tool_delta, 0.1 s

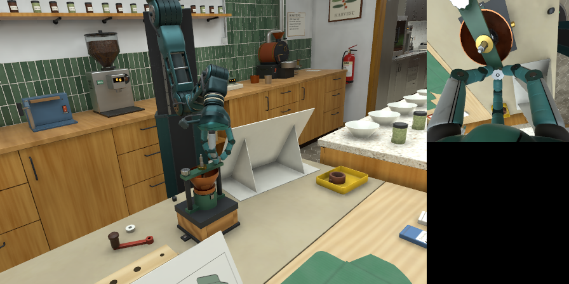R -14 316 796, 0 100 1, 21 0 98, 20, tips 0 -19 151, 16 9 151, -15 8 151. Base. Camera 1334, -3 32 95, 100 8 0

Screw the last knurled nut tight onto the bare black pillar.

R500499499500500518485t500523487i471483478m528484480 B500500500
